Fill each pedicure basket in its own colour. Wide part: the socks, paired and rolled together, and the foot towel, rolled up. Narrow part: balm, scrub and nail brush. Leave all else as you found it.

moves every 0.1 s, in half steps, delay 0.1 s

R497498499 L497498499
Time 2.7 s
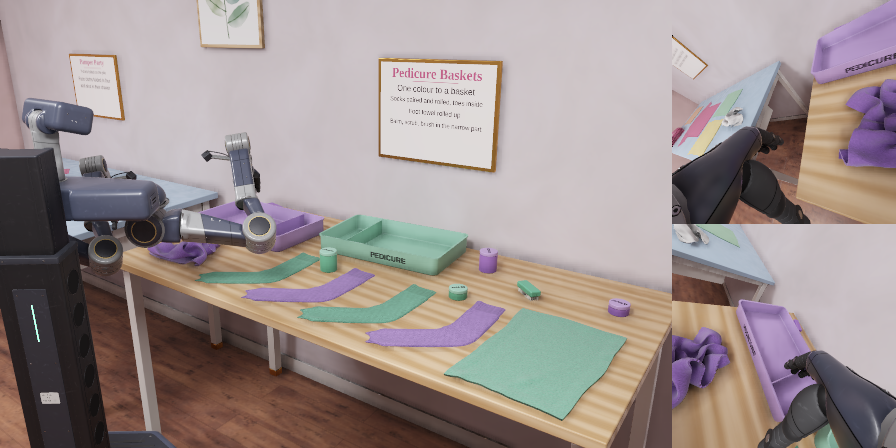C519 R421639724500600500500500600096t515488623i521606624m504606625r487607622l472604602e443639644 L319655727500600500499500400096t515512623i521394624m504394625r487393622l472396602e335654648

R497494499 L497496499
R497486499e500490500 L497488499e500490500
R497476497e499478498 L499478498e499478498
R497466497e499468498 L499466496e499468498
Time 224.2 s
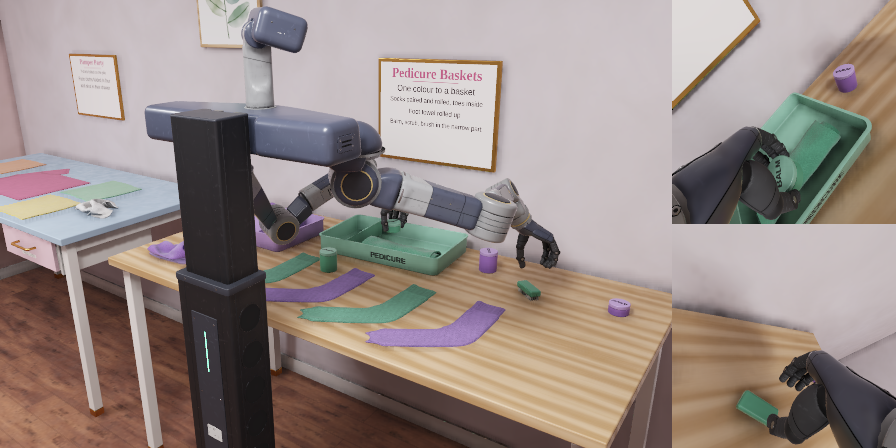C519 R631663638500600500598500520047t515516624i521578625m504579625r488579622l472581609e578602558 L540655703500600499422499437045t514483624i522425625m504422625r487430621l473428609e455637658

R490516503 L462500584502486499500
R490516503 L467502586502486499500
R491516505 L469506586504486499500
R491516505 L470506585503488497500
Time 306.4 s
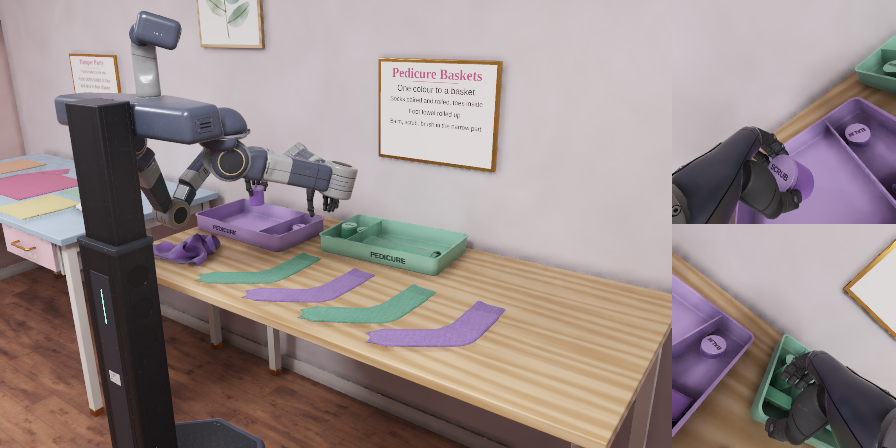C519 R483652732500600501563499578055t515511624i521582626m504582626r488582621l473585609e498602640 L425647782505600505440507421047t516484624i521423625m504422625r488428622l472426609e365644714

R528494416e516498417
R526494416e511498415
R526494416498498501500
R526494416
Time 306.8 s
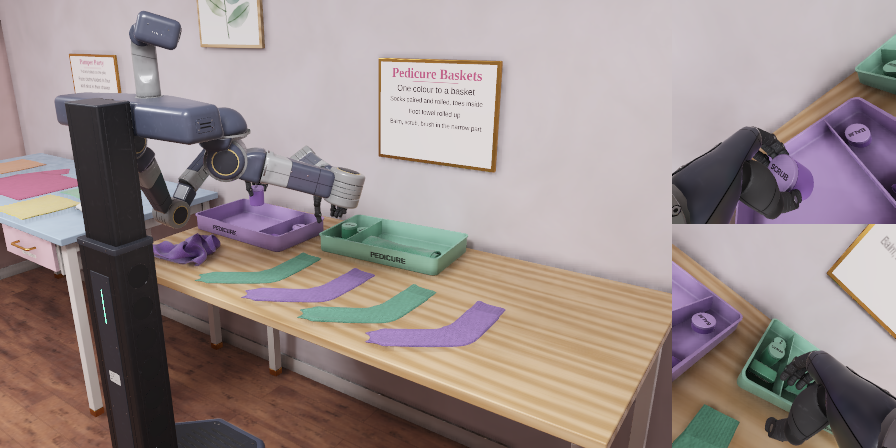C519 R490651714500600501562499578055t515511624i521582626m504582626r488582621l473585609e502601621 L425646782505600505440507421047t516484624i521423626m504422625r488428622l472426609e365644714

R526494416
R526494416e487492407
R522496426e485488419
R520496439e483490434
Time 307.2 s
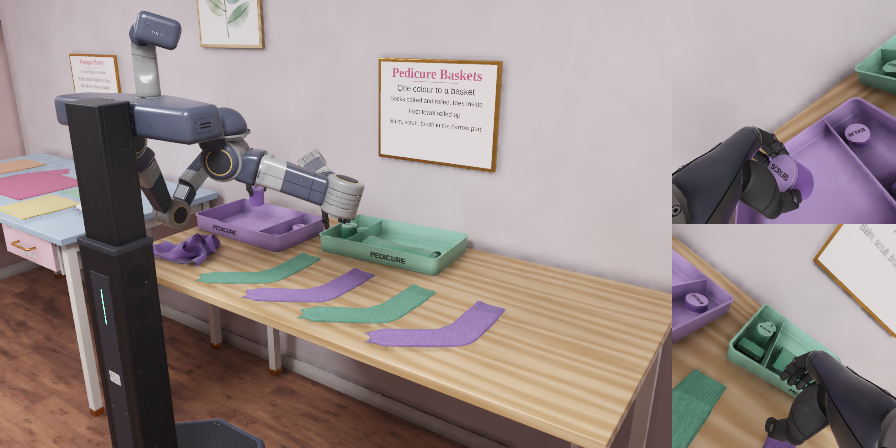C519 R496649696500600501562500579055t515511624i521582626m504582626r488582621l473585609e500601600 L425646782505600505440507421047t516484624i521423626m504422625r488428622l472426609e365644714

R513496454500498500500e484492450 Lt499480496i500511498m501508498
R509496468
R503498482
hold
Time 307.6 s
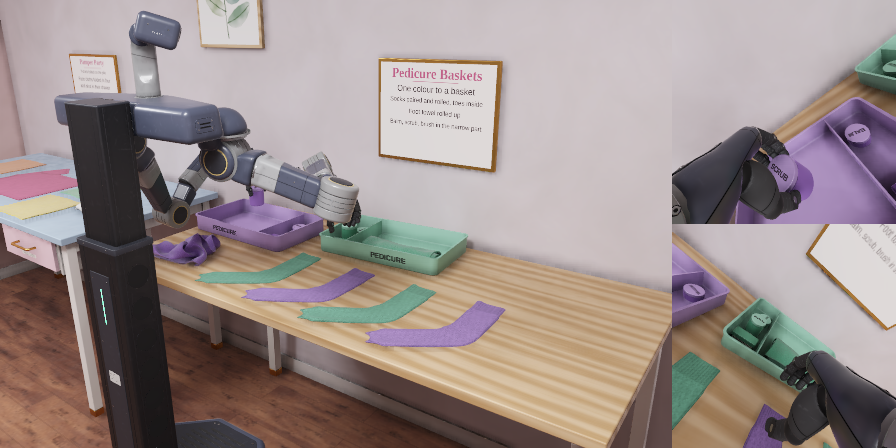C519 R499649687500600501561499579055t515511624i521582626m504582626r488582621l473585609e497599588 L425646782505600505440507421047t515484624i521423626m504421625r488428622l472426609e365644714

hold
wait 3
R498498501
hold
hold
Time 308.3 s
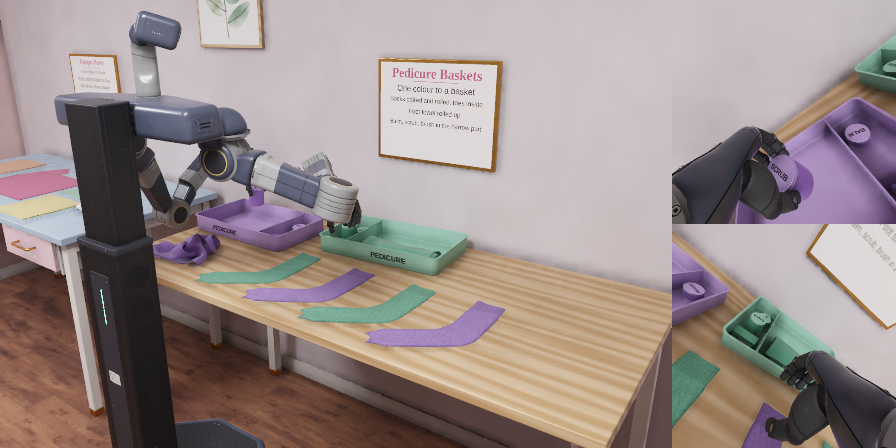C519 R499649687500600501561500579055t515511624i521582626m504582626r488582621l473585609e496599587 L425646782505600505440507421047t514484624i522423626m504421625r488428622l472426609e365644714

Lt502479496
hold
L499498496
L511498488
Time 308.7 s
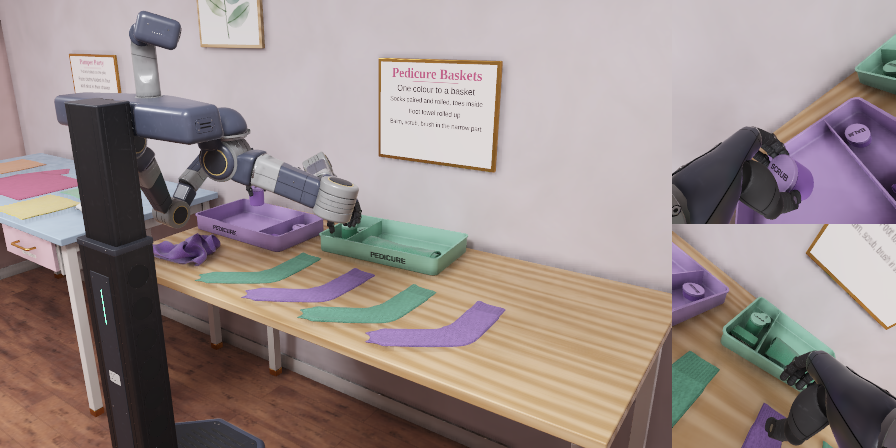C519 R499649687500600501561500579055t515511624i521582626m504582626r488582621l473585609e496599587 L426646782505600505440507421047t515484624i522423626m504422625r488428622l472426609e365644714

L526500475
L542502461500502500500
L556504451
L560504445
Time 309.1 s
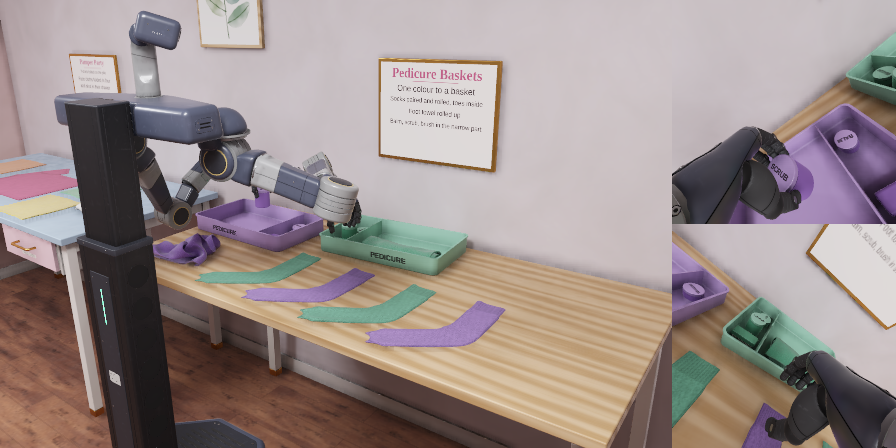C519 R499649687500600500561500579055t515511624i521582626m504582626r488582621l473585609e496599587 L433647776505600505439507421047t515484624i522423626m504422625r488428622l472426609e367644713

L560504445500502500500
L560502445
L559504448500502500500
L551510454
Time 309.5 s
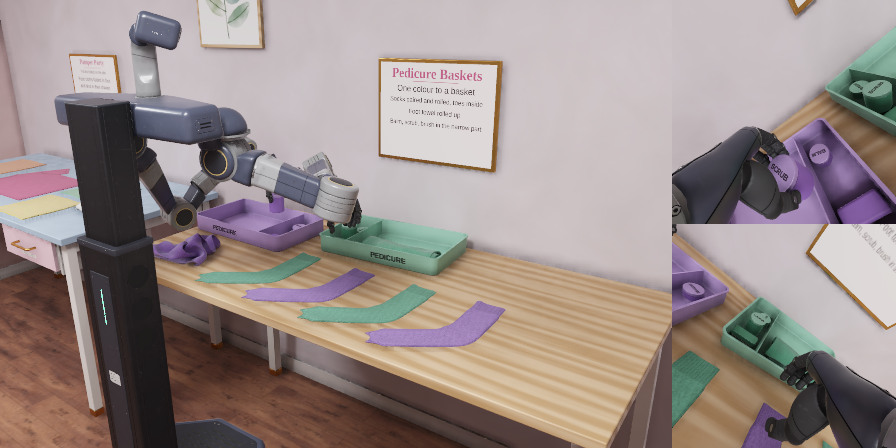C519 R499649687500600501561500579055t515511624i521582626m504582626r488582621l473585609e496599587 L447648764504600505438507422047t515484624i522423626m504422625r488428622l472426609e371644710

L541518464
L526522475
L512522486
L503512495
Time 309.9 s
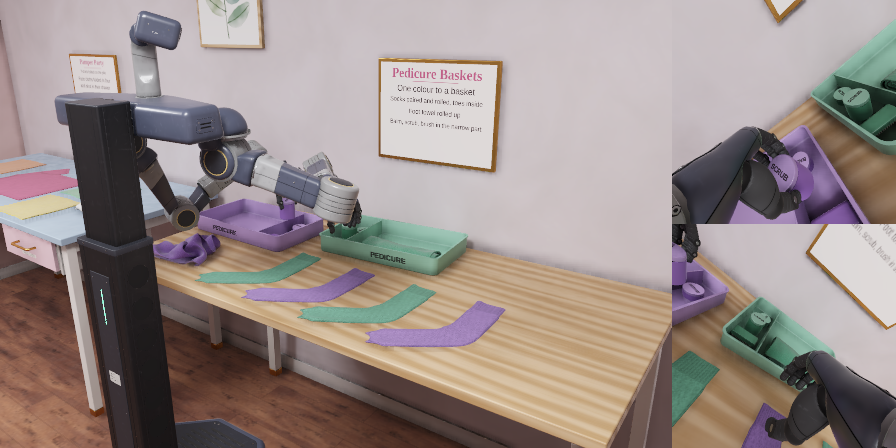C519 R499649687500600501561500579055t515511624i521582626m504582626r488582621l473585609e496599587 L455653757504600505438507422047t515484624i522423626m504422625r488428622l472426609e374643708

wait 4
L496498499
hold
L496498501
hold
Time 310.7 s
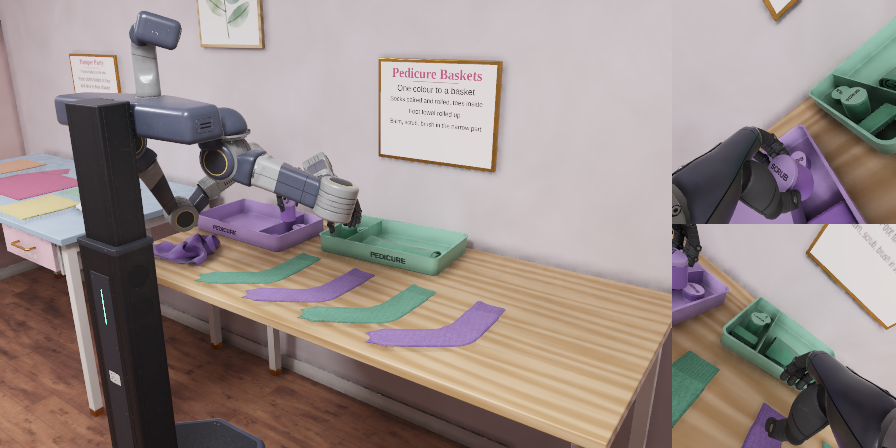C519 R499649687500600501561500579055t515511624i521582626m504582626r488582621l473585609e496599587 L455654757504600505438507422047t515484624i522423626m504422625r488428622l472426609e374644707

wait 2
L497506499
L497516499
L497530497
L499538498
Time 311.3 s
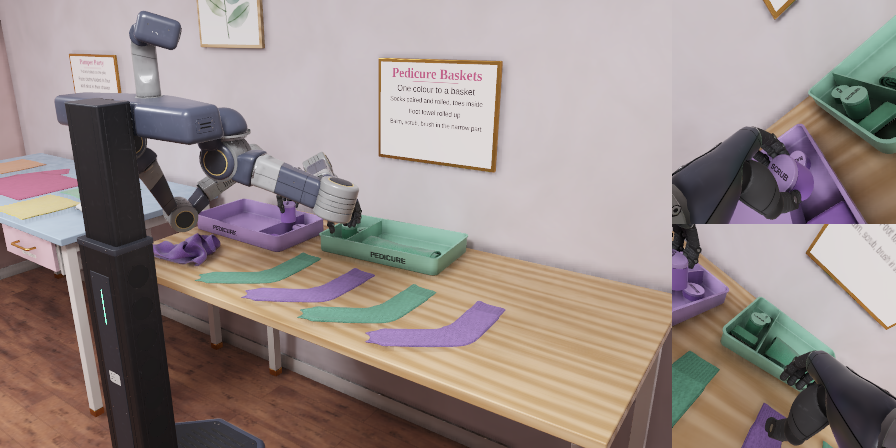C519 R499649687500600501561500579055t515511624i521582626m504582626r488582621l473585609e496599587 L455656757504600505438507422047t515484624i522423626m504422625r488428622l472426609e373644707

L499540498502500499500
L499538498
L497534497t503479496i499511498
L499528498
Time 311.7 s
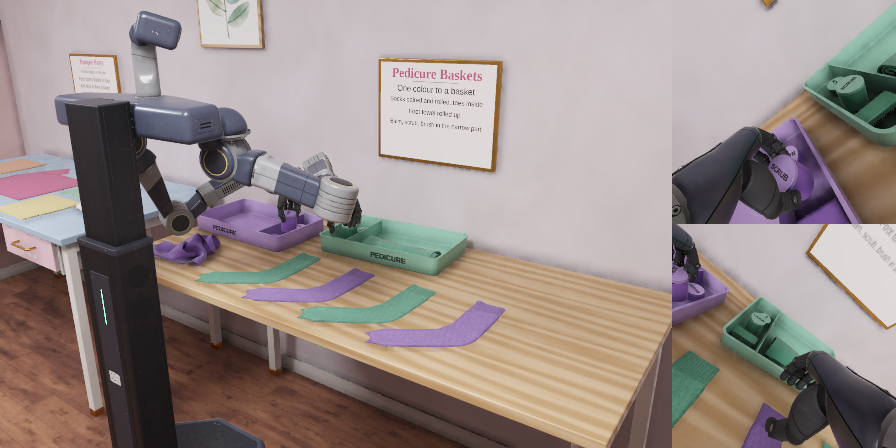C519 R499649687500600501561500579055t515511624i521582626m504582626r488582621l473585609e496599587 L456665757504600506438507422047t515484624i522423626m504422625r488428622l472426609e371646704

L499522498
L497514499
hold
hold
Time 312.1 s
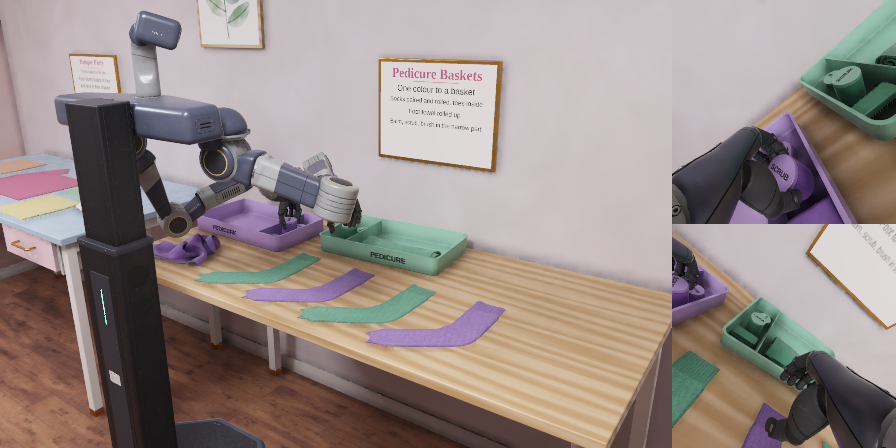C519 R499649687500600501561500579055t515511624i521582626m504582626r488582621l473585609e496599587 L456670757504600506438507422047t517484624i521423625m504422625r488428622l472426609e369647703

Lt500479496m500507499
hold
hold
L497500499
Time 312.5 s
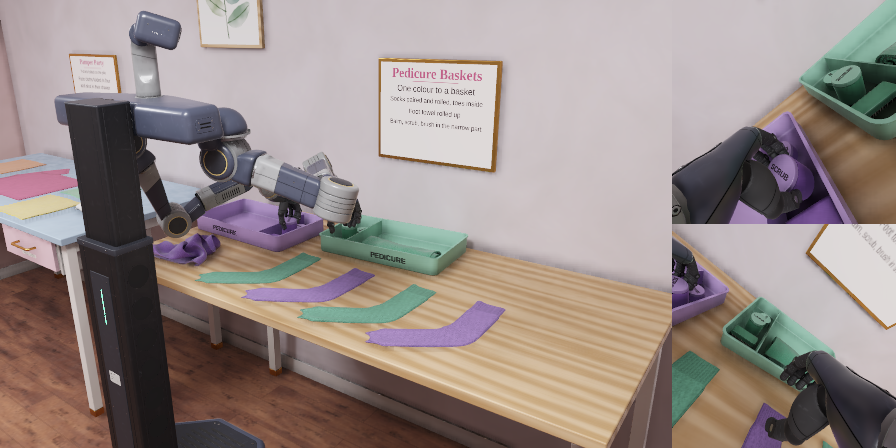C519 R499649687500600501561500579055t515511624i521582626m504582626r488582621l473585609e496599587 L456670757504600506438507422047t516484624i521423625m504421625r488428622l472426609e369647703

L497504499500502500500
L497508499
L498508501
L498506501
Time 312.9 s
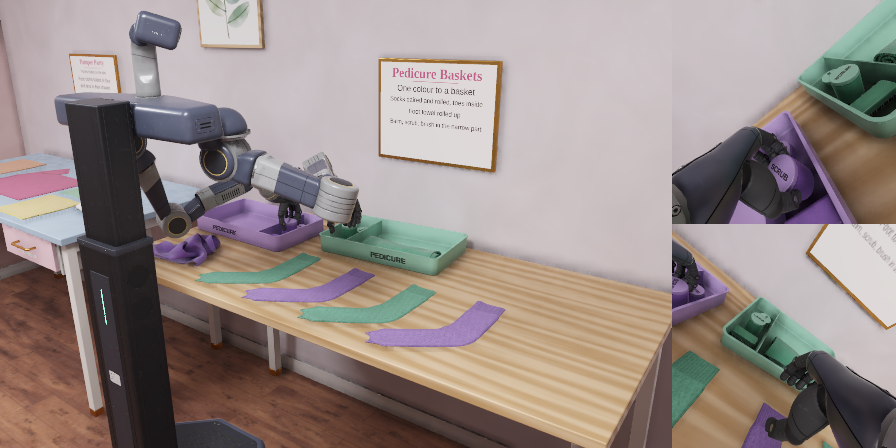C519 R499649687500600501561500579055t515511624i521582626m504582626r488582621l473585609e496599587 L456671757504600506437507423047t516484624i521423625m504421625r488428622l472426609e369648703

L498506501499500498500
L497506499
L496508499
L496510499
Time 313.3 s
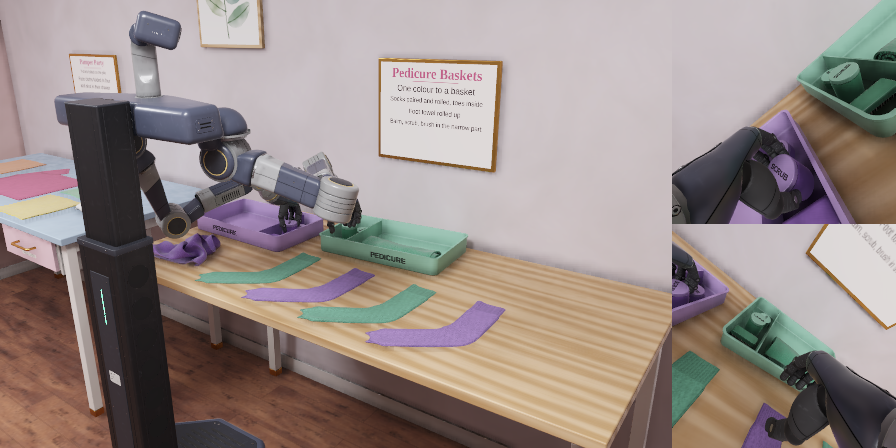C519 R499649687500600501561500579055t515511624i521582626m504582626r488582621l473585609e496599587 L456673757505600506437508423047t516484624i521423625m504421625r488428622l472426609e369648702

L498498501500500500500
L497498499
hold
hold
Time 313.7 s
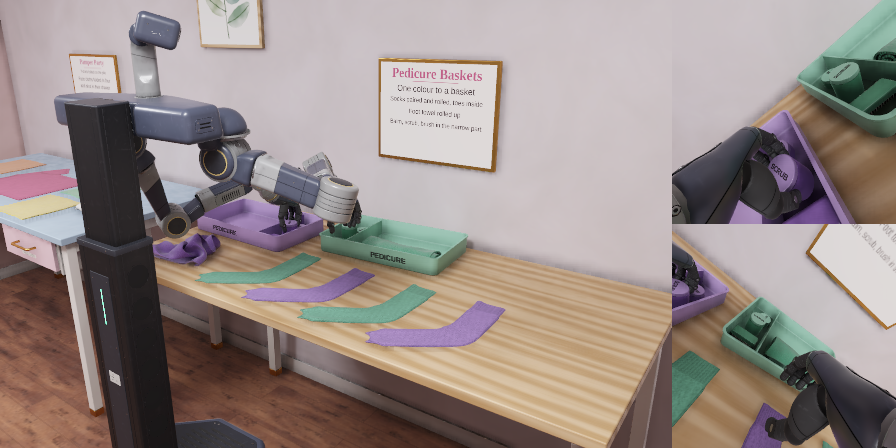C519 R499649687500600501561500579055t515511624i521582626m504582626r488582621l473585609e496599587 L456672757505600506437508423047t516484624i521423625m504421625r488428622l472426609e369648702

Lt500480496m501508498
hold
Lt500482497i499511499
L496500501498500501500t500492499i500505499m500503499
